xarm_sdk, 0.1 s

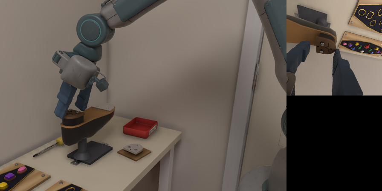R 615 217 173, 40 13 -91, -9 99 10, 66. Camera 50 686 438, 52 -80 -28, -83 -55 4
arm.set_servo_cartesian([614.9, 216.5, 172.7, 174.0, 24.2, -177.0])
arm.set_gripper_position(627)

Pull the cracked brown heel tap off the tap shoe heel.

arm.set_servo_cartesian([615.3, 215.6, 172.2, 174.0, 24.2, -177.0])
arm.set_gripper_position(438)
